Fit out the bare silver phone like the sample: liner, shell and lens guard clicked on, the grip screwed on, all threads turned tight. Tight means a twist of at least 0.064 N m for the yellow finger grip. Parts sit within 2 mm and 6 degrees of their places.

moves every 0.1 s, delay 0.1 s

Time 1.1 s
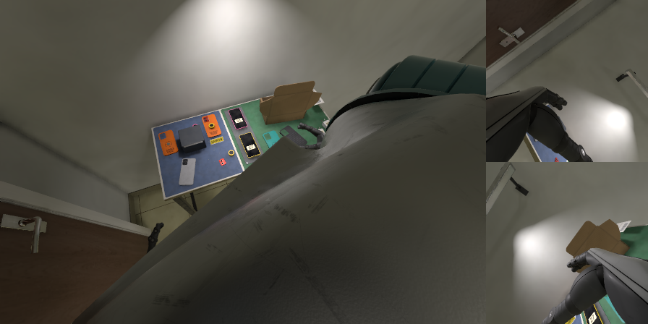C562 R557650357403489520518511598096t515488623i521606624m504606625e575595299 L447646265548486587587495451096t515512623i521394624m504394625e459601168 E456563

hold
R500502500e500502500 L500502500
R500506500e500506500 L500506500e495506499
R500513500e500513499 L500512500e493512498
R500519500e500519499 L500518500e492518498
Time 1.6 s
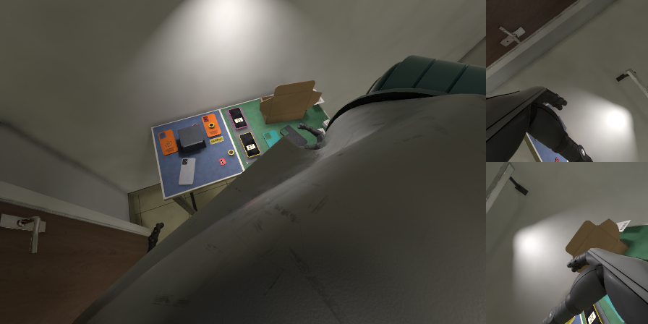C562 R557650357403489520518511598096t515488623i521606624m504606625e575595298 L447646265548485587587495451096t515512623i521394624m504394625e458602168 E456563

R501524500e488526505 L500524500e493522500
R501528500e483529508 L500528500e493524503
R499528501e489527505 L500528500e494524503
R500526501e497524501 L500525500e495523501
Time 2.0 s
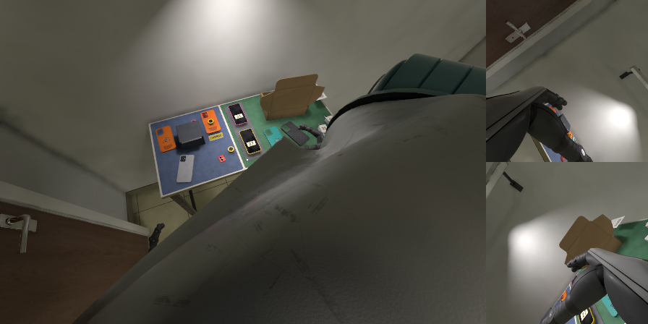C562 R557651356403490520519512597096t515488623i521606624m504606625e571595300 L447648265548485587587495451096t515512623i521394624m504394625e456601168 E456563

R501526500e500523500 L500525500e495523501
R501525500e500523500 L500523500e496523500
R501524501e500523500 L500522500e497522499
R501524501e499523501 L500523500e497522499
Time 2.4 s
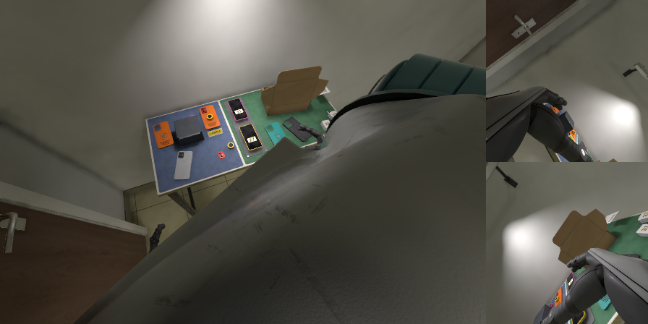C562 R558651356403489520519512597096t515488623i521606624m504606625e571595300 L448647265548485587587495451096t515512623i521394624m504394625e454600168 E456563

R501525501e499523501 L500524500e496523501
R500526500e499523500 L500524500e496523501
R500525501e499523500 L500524500e496523500
R501525501e499523501 L500524500e496523500
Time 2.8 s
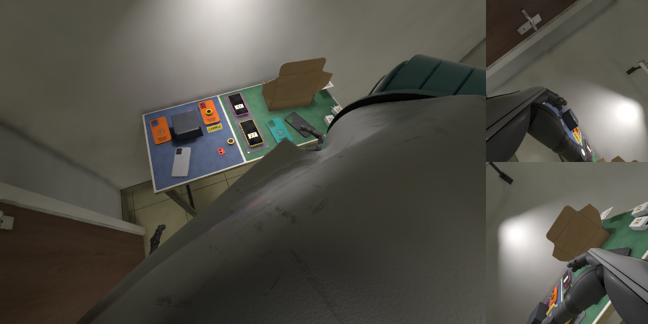C562 R558651355403489520519512597096t515488623i521606624m504606625e572595299 L448648264548486587587495451096t515512623i521394624m504394625e453600167 E456563

R501524501e499523501 L500523500e495522500
R501521500e503522499 L500520500e495521497
R500516500e516515492 L500514500e496518495
R501509500e514507492 L500507500e496510497
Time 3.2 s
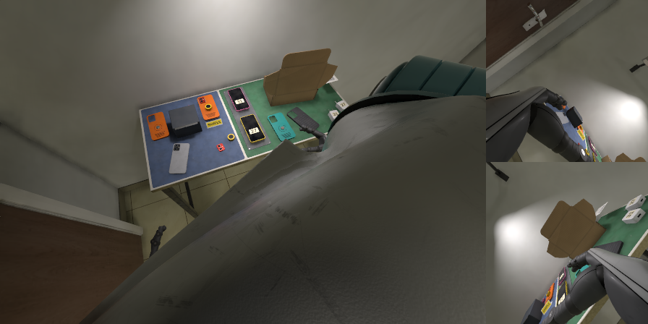C562 R559650354403489520519511598096t515488623i521606624m504606625e575595297 L449646263548486587587495451096t515512623i521394624m504394625e452601165 E456563

Re505501497 Le497503499
L500501500
R499500500
hold
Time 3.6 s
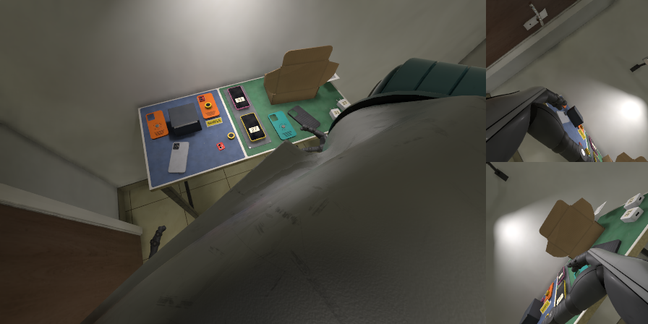C562 R560650354403489520518511598096t515488623i521606624m504606625e577595296 L449646263548486587587495451096t515512623i521394624m504394625e452601165 E456563

hold
hold
B501498495
B503494487
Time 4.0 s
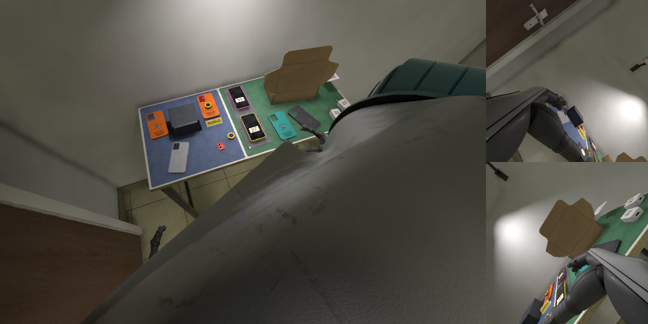C562 R560650355403489520518511598096t515488623i521606624m504606625e577595297 L449646263548485587587495451096t515512623i521394624m504394625e452601165 E456563

B506489478
B508485470
B510481461
B512477453
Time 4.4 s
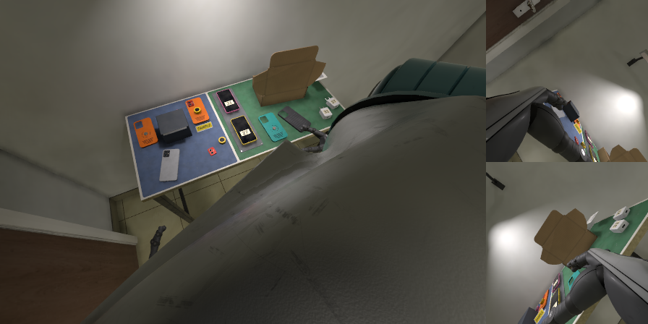C562 R560650355403489520519511598096t515488623i521606624m504606625e575595297 L449646263548485587587495451096t515512623i521394624m504394625e452601163 E456563

B514473446
B515470439
B516467433
B517465429
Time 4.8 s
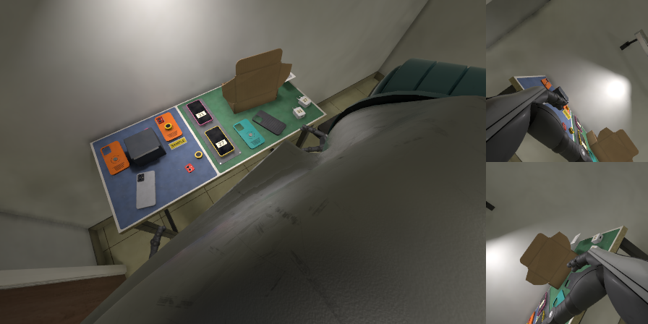C562 R560650354403489520518511598096t515488623i521606624m504606625e574595296 L449646263548485587587495451096t515512623i521394624m504394625e453601161 E456563

B517463425
B518461422
B519460420
B519460419
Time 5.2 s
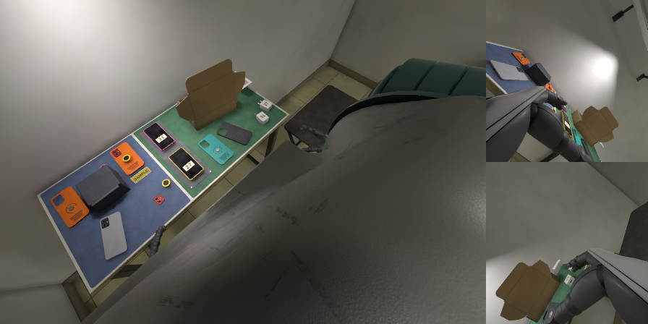C562 R560650354403489520518511598096t515488623i521606624m504606625e574595296 L449646263548485587587495451096t515512623i521394624m504394625e453601161 E456563

B519460419
B518460420
B518461422
B517463425
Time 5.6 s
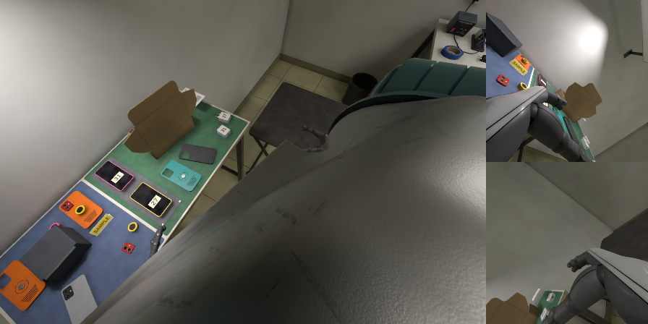C562 R560650354403489520518511598096t515488623i521606624m504606625e577595296 L449646263548485587587495451096t515512623i521394624m504394625e452601165 E456563

B517465430
B516468435
B514471441
B513475447
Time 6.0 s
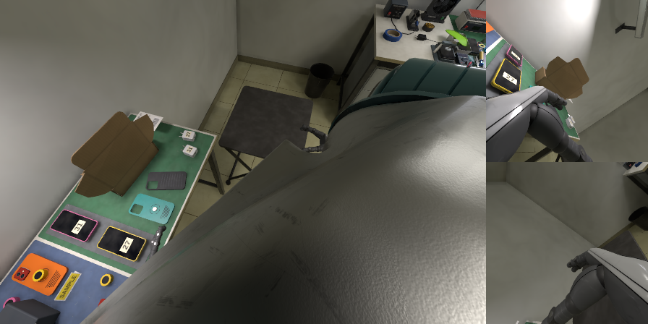C562 R560650354403489520518511598096t515488623i521606624m504606625e577595296 L449646263548485587587494451096t515512623i521394624m504394625e452601164 E456563

B511478455
B509482463
B507486471
B506490480
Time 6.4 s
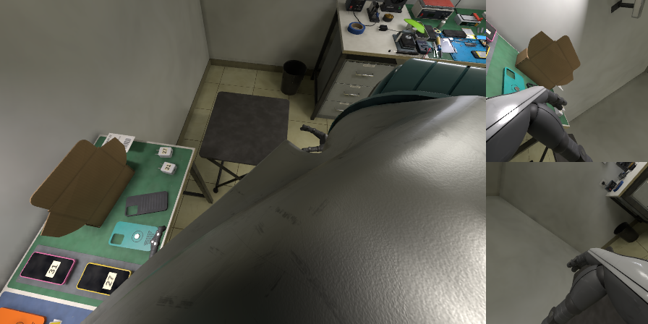C562 R559650354403489520518511598096t515488623i521606624m504606625e576595296 L449646263548486587587495451096t515512623i521394624m504394625e451601164 E456563

B503495489
hold
hold
hold
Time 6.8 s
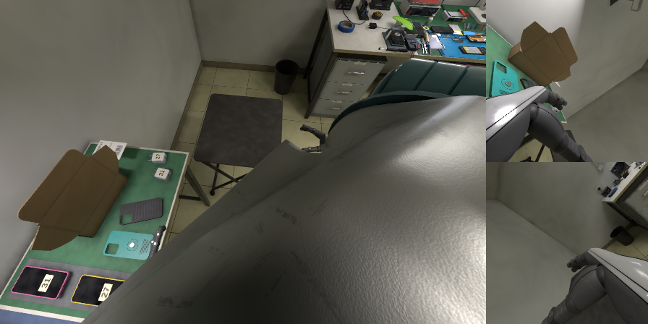C562 R560650355403489520518511598096t515488623i521606624m504606625e577595297 L449646263548485587587495451096t515512623i521394624m504394625e451601165 E456563

hold
hold
hold
hold
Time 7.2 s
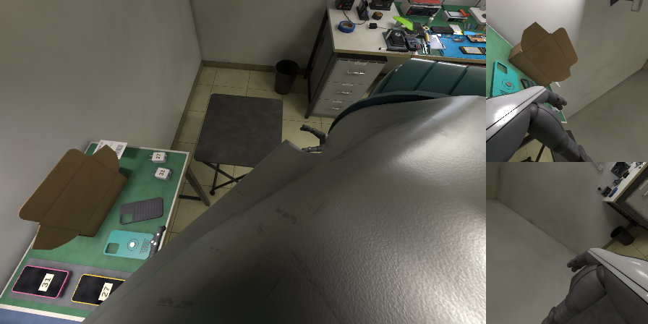C562 R560650354403489520518511598096t515488623i521606624m504606625e577595297 L449646263548485587587495451096t515512623i521394624m504394625e451601165 E456563

E505499
E522497
E550494
E581490
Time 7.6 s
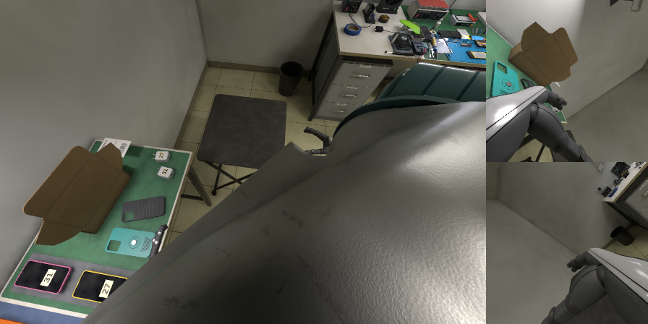C561 R569650349405489528526511596096t515488623i521606624m504606625e581595290 L452646267554486583583495444096t515512623i521394624m504394625e446601169 E460562

E611486
E635483
E651481
E659480
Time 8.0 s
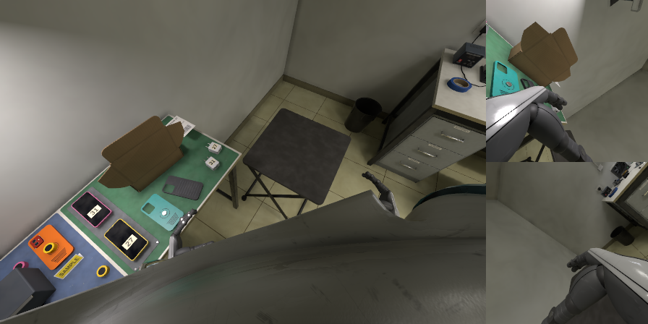C558 R617651295432489572571511569096t515488623i521606624m504606625e598596238 L475647285589485543543495410096t515512623i521394624m504394625e420602203 E491558

E657481
E646482
E627484
E601487
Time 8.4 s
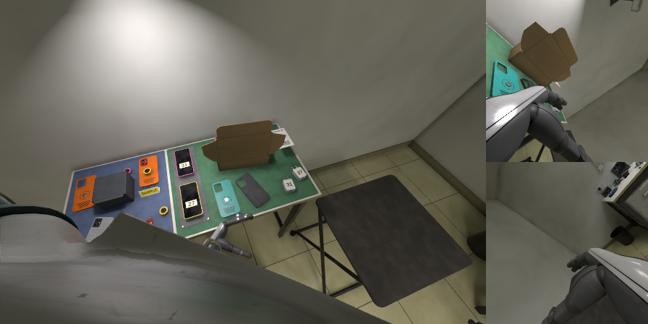C553 R629653201495489599599511506096t515488623i521606624m504606625e577598171 L514649286596485475474495404096t515512623i521394624m504394625e419604260 E532553

E568492
hold
hold
hold
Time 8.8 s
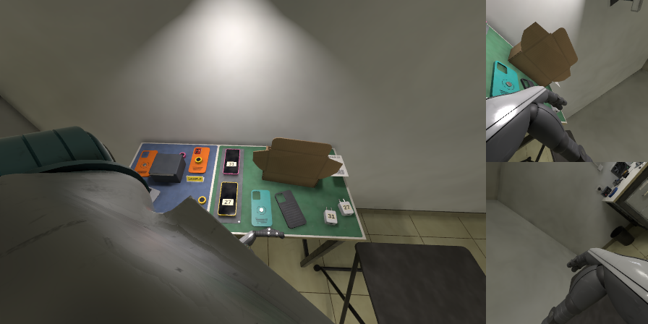C551 R622653179512489599599511489096t515488623i521606624m504606625e566598158 L523649282590485459458495409096t515512623i521394624m504394625e425604273 E542552

hold
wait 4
L504500500501501500500
L511499499502503501500
L519498499503505502500
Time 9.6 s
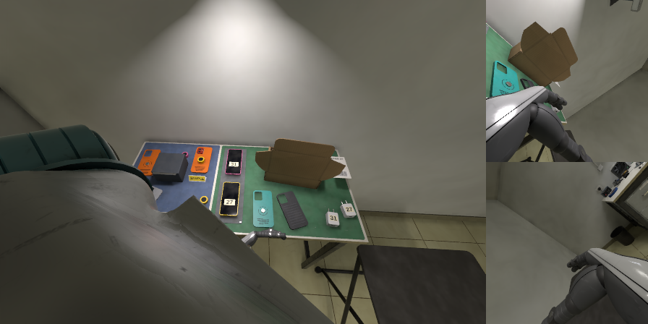C551 R622653178513489598599511488096t515488623i521606624m504606625e565598157 L524649282589486457456495410096t515512623i521394624m504394625e426604274 E542552

L526498498504507503500e511504518
L532497497506509504500e516504525
L537497496508512505500e519503528
L540497495510513507500e522502531
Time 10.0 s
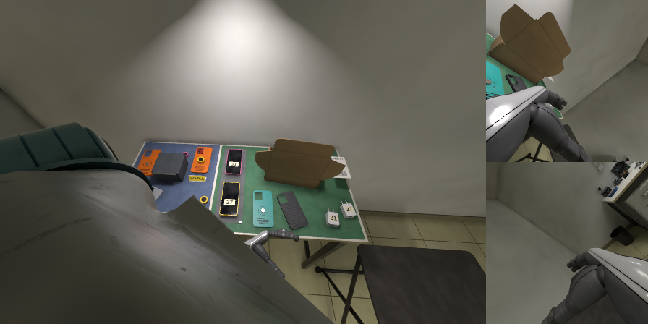C551 R622653178513489598599511488096t515488623i521606624m504606625e565598158 L538648280583495445445500417096t515512623i521394624m504394625e433606282 E542552

L540497495513514508500e524500535
L537498495515516509500e525497538
L534501497518516511500e527493541
L530504499521516512500e528489543
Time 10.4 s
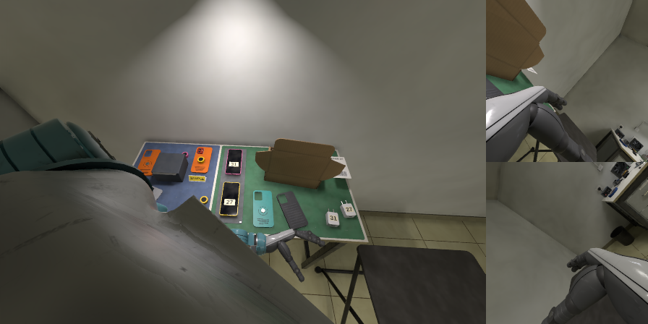C551 R622653178513489599599511488096t515488623i521606624m504606625e565598157 L551648277571514431430507429096t515512623i521394624m504394625e444605298 E542552

L524507504524515514500e528485543
L517510511526514515500e526480543
L510512518527513515500
L504514527529512515500
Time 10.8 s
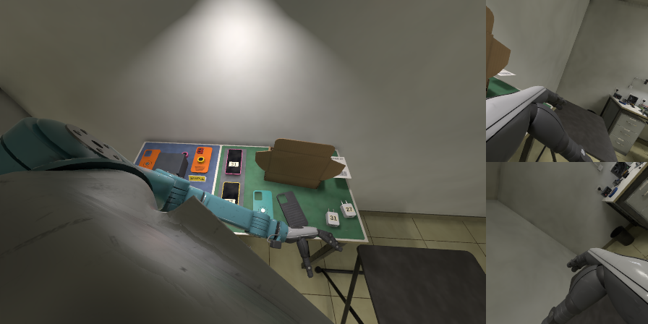C551 R622653178513489598599511488096t515488623i521606624m504606625e565598157 L560653279550551430415513449096t515512623i521394624m504394625e455597315 E542552

L499513535530510516500
L495511543529508516500
L492508548528506515500
L489505551527504514500
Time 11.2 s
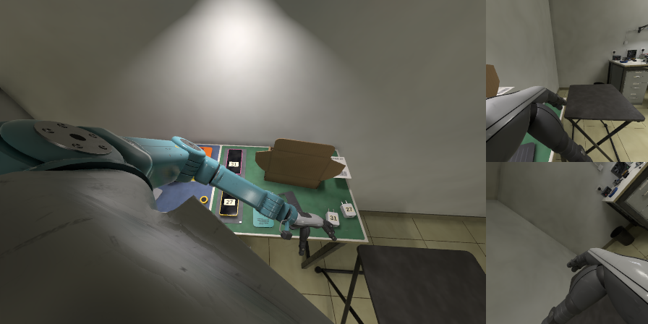C551 R622653178513489598599511488096t515488623i521606624m504606625e565598157 L558660299524587458406510468096t515512623i521394624m504394625e464584329 E542552

L487501551525503513500
L487498548522502511500
L488496544519501510500e507475515
L489495537515500508500e507478512
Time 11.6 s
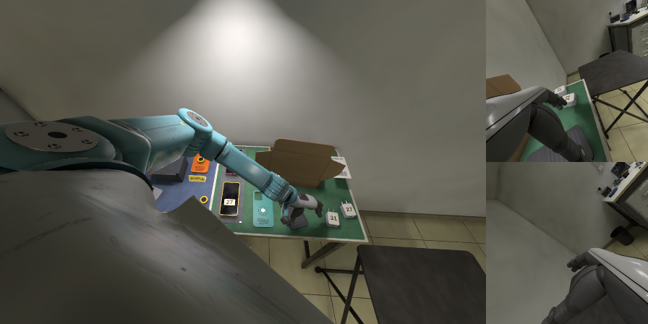C551 R622653178513489598599511488096t515488623i521606624m504606625e565598157 L552661318509598485404505473096t515512623i521394624m504394625e467573337 E542552

L492495528512500506500
L494497519508500504500
L497498509504500503500
L499499503
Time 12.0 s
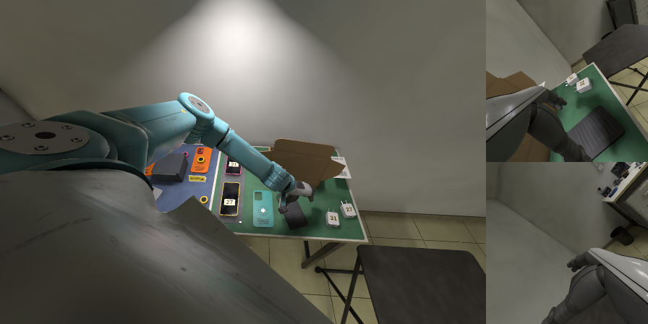C551 R622653178513489598599511488096t515488623i521606624m504606625e565598158 L549659329502600500404502474096t515512623i521394624m504394625e468569339 E542552

L500500500500500500500
L500500500
hold
L500502500t500498501i500502501m500502500
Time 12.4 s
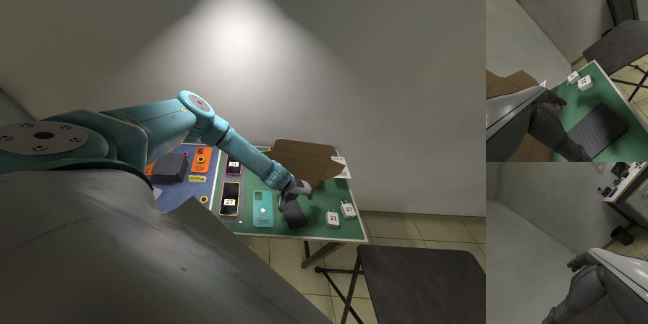C551 R622653178513489598599511488096t515488623i521606624m504606625e565598158 L549659330501600501404501474096t515512623i521394624m504394625e468568339 E542552

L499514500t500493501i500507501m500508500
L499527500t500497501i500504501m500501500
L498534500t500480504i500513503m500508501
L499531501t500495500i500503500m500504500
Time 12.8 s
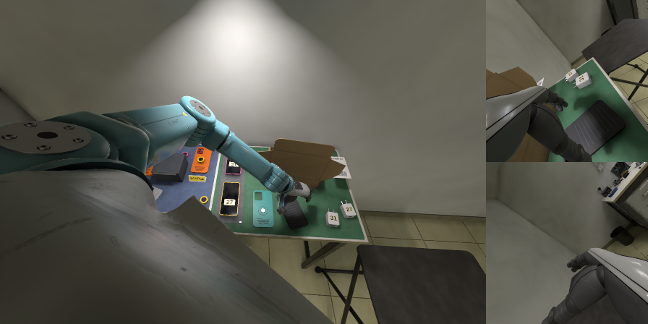C551 R622653178513489598599511488096t515488623i521606624m504606625e565598158 L548666330501600501403501474094t515507624i521400626m504398625e469575336 E542552

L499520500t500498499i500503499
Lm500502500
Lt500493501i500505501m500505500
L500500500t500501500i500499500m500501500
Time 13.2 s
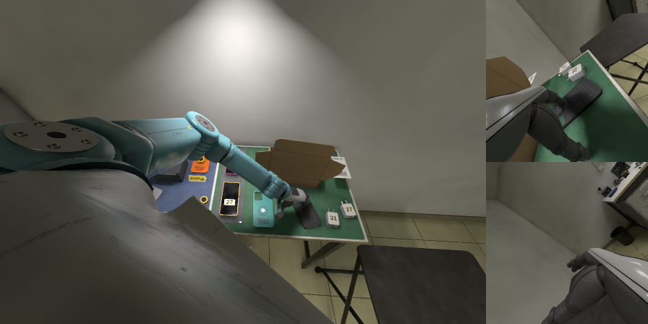C551 R622653178513489598599511488096t515488623i521606624m504606625e565598158 L548673330501600501403501474083t515502624i521405625m504403626e470578333 E542552

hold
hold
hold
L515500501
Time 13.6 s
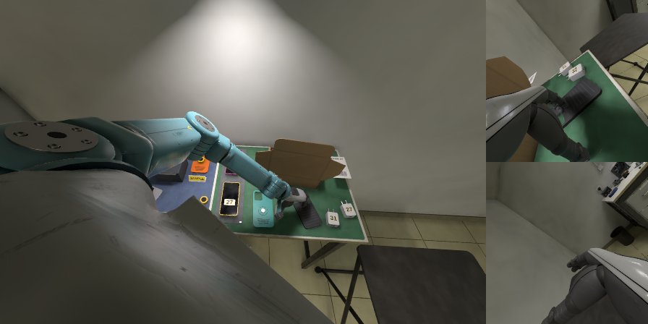C551 R622653178513489598599511488096t515488623i521606624m504606625e565598158 L548673330501600501404502474083t515502625i521404625m504404625e470578333 E542552

L530500502499500500500e534495493
Re499500498 L536500502e540494490
L531500502
L518500501
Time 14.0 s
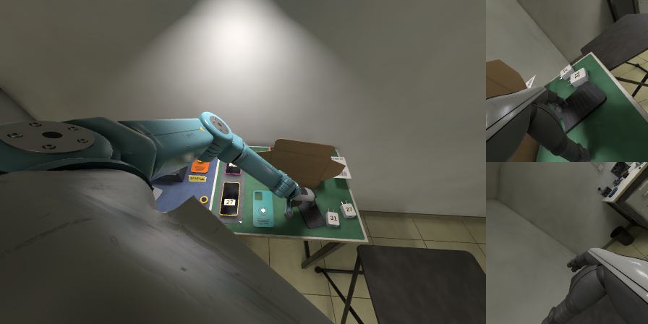C551 R622653178513489598599511488096t515488623i521606624m504606625e565598157 L559673330501600500404501474083t515502625i521404625m504405625e483576329 E542552

L507500501
hold
hold
hold
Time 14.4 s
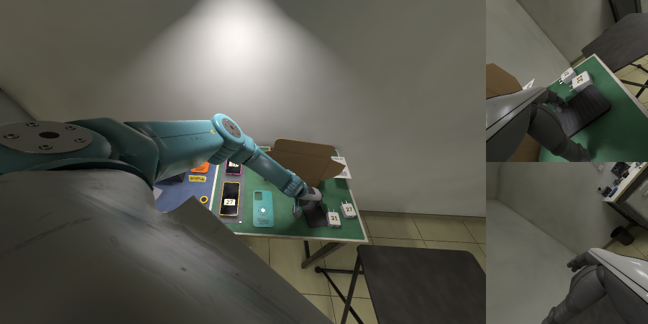C551 R622653178513489598599511488096t515488623i521606624m504606625e565598157 L562673331501600500404501474083t515502625i521404625m504404625e485576328 E542552

L507501500500503501500
L513501500500506501500
L516502500500507501500
L514501501500507500500
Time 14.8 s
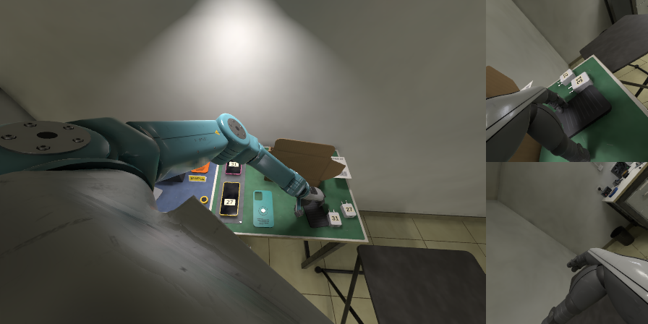C551 R622653178513489598599511488096t515488623i521606624m504606625e565598157 L566673331501600500402501479083t515502625i521404625m504405625e492574326 E542552

L509500501
Lm500497500
hold
Lm500498500
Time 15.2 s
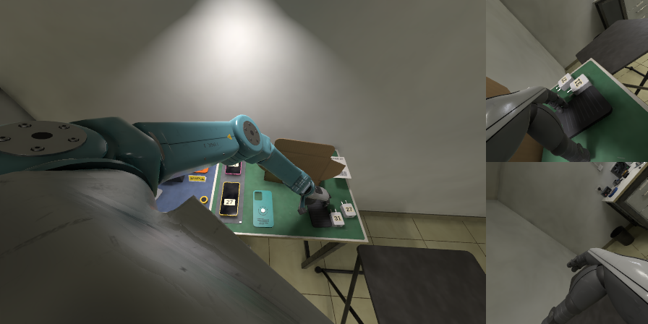C551 R622653178513489598599511488096t515488623i521606624m504606625e565598157 L569673331501600500401501484083t515502625i521404625m504404625e496573324 E542552

hold
hold
Le497503500
Le494506500
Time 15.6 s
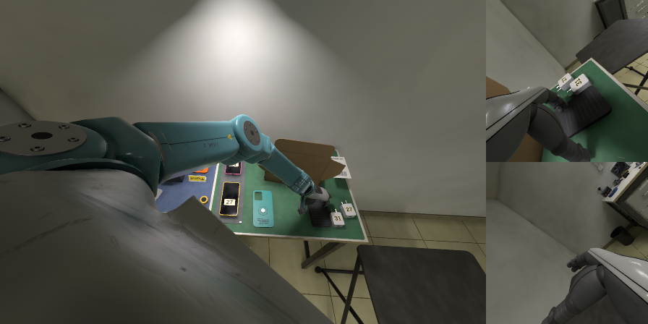C551 R622653178513489598599511488096t515488623i521606624m504606625e565598157 L569673331501600500401501484084t515502625i521404625m504403625e495573324 E542552

Lm500501500e492508500
Le491509500
Le491510499
Lm500501500e491511498
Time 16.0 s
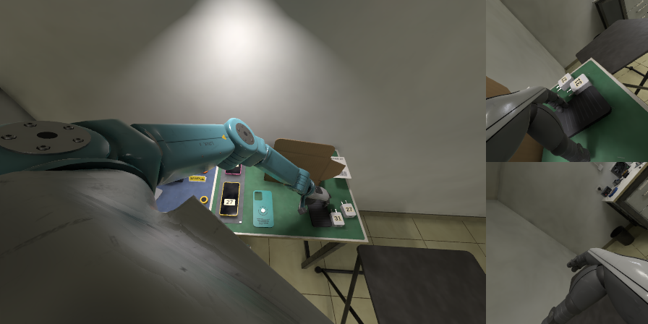C551 R622653178513489598599511488096t515488623i521606624m504606625e565598157 L569673331501600500401501484084t515502625i521404625m504403625e492577324 E542552

Le490512497
Le490512496
Le491513494
Le491513493
